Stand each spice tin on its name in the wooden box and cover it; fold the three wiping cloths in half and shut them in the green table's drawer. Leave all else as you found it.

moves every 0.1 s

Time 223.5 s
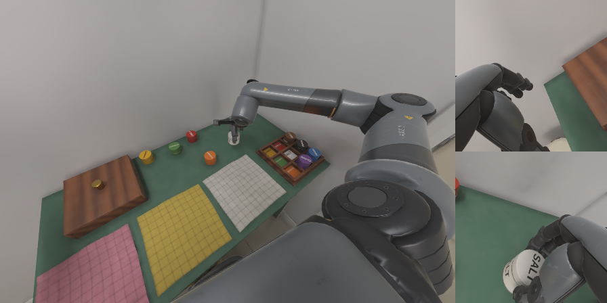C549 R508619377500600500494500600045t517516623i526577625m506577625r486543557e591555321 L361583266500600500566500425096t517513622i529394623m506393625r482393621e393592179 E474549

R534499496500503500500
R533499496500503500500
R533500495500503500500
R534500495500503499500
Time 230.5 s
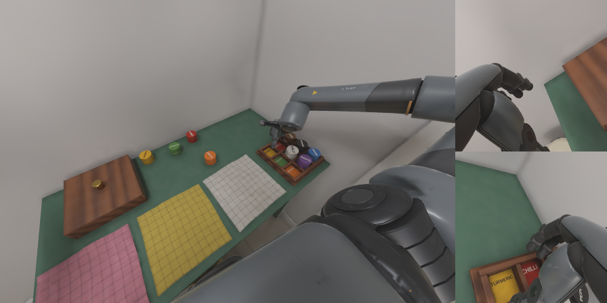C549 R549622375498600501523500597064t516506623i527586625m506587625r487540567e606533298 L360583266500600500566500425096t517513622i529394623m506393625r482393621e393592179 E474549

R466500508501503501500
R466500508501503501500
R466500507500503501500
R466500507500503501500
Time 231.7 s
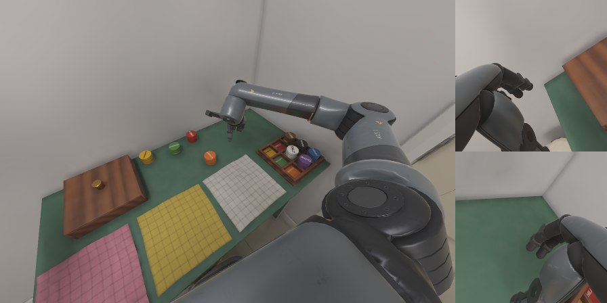C549 R504622385493600503537500593064t516506623i527586625m506587625r487540567e582563326 L361583266500600500566500425096t517513622i529394623m506393625r482393621e393592179 E474549

R466500508501503501500
R466500507501503501500
R467499507501503501500
R467500507501503501500
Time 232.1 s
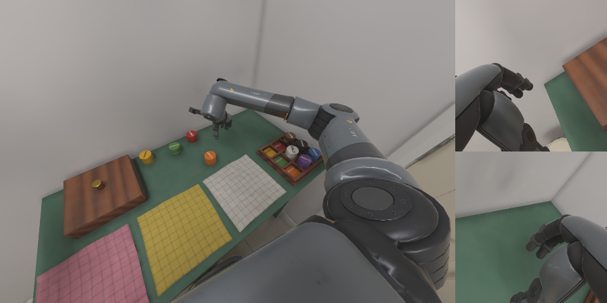C549 R489622388492600504542499591064t516506623i527586625m506587625r487540567e568567332 L361583266500600500566500425096t517513622i529394623m506393625r482393621e393592179 E474549

R466500508501503501500
R466500507500503501500
R466499507500503501500
R467500507501503501500
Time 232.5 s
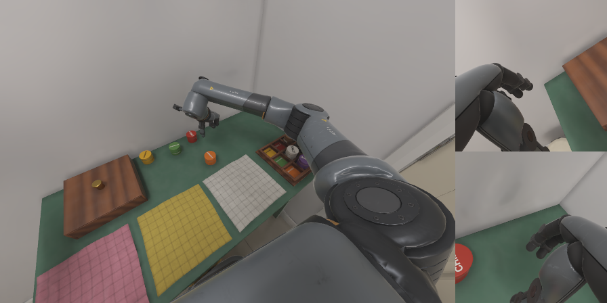C549 R474622391491600504546500589064t516506623i527586625m506587625r487540567e552569335 L361583266500600500566500425096t517513622i529394623m506393625r482393621e393592179 E474549

R467500508501503501500
R466500508501503501500
R467500507501503501500
R470504507501502501500e465493497
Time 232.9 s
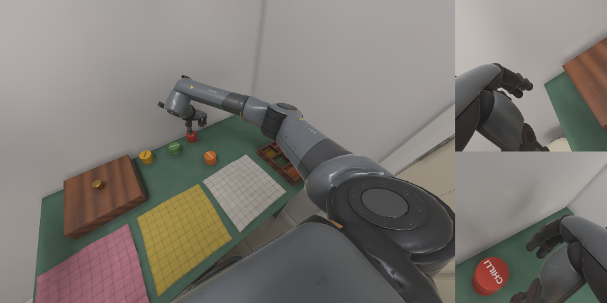C549 R459623395490599505550500586064t516506623i527586625m506587625r487540567e535569335 L361583266500600500566500425096t517513622i529394623m506393625r482393621e393592179 E474549

R474508508501502501500e468493495
R482513508
R490518508
R495517506
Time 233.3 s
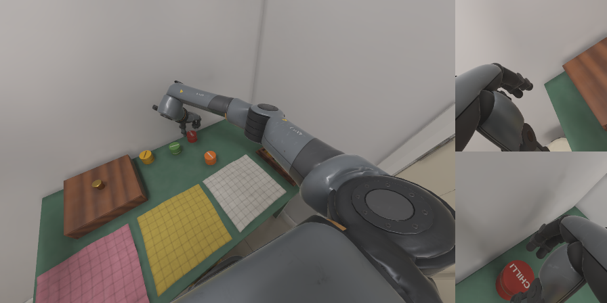C549 R452629398490599506552500586064t516506623i527586625m506587625r487540567e523568332 L361583266500600500566500425096t517513622i529394623m506393625r482393621e393592179 E474549

R498512504
R499506502
R500502500
hold
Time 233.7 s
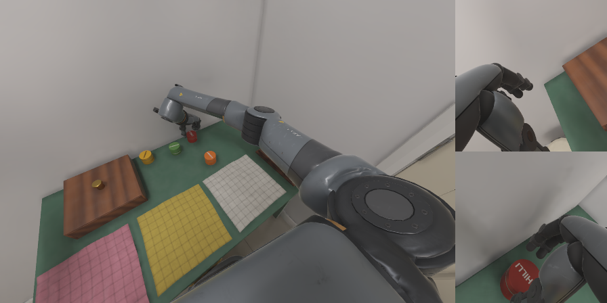C549 R451632399490599506551500586064t516506623i527586625m506587625r487540567e521569331 L361583266500600500566500425096t517513622i529394623m506393625r482393621e393592179 E474549

hold
R501506500
R501512500
R500514500
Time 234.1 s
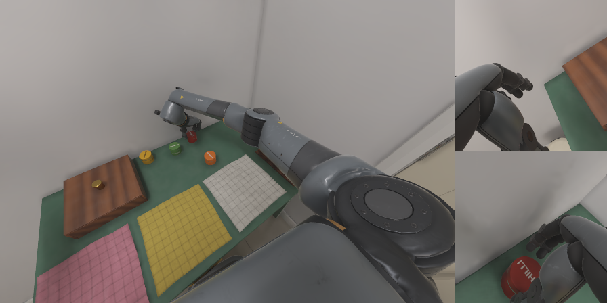C549 R452635399490599506551500586064t516506623i527586625m506587625r487540567e521570331 L361583266500600500566500425096t517513622i529394623m506393625r482393621e393592179 E474549

R500513500
R501508500
R500502500
hold
hold
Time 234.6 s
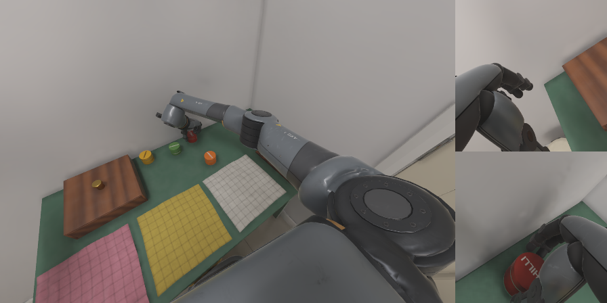C549 R452638399490599506551500586064t516506623i527586625m506587625r487540567e520571330 L361583266500600500566500425096t517513622i529394623m506393625r482393621e393592179 E474549

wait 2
Rt500507500i499495500m500494500
Rt500512500i499489500m500489500
Rt500513500i499488500m500488500
Rt501501500i500501500m500501500
